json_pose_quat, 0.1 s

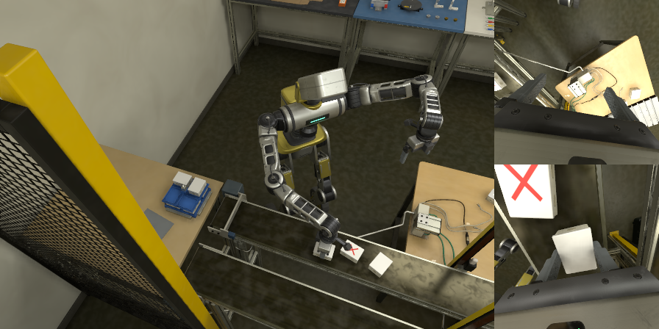R 601 -195 36, 0 0 -100, 73 -68 0, 59. L 449 280 256, 0 0 -100, 0 100 0, 110. Base. Camera 1084 -603 1456, -58 15 -80, 34 94 -8
{"right": {"position": [0.601, -0.195, 0.036], "rotation": [0.001, 0.917, 0.398, -0.001], "gripper": 0.059}, "left": {"position": [0.449, 0.280, 0.256], "rotation": [0.001, 0.000, 1.000, 0.000], "gripper": 0.110}, "base": [0.000, 0.000, 0.000]}

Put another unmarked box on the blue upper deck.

{"right": {"position": [0.585, -0.212, 0.068], "rotation": [0.000, 0.928, 0.374, 0.000], "gripper": 0.050}, "left": {"position": [0.449, 0.280, 0.257]}}
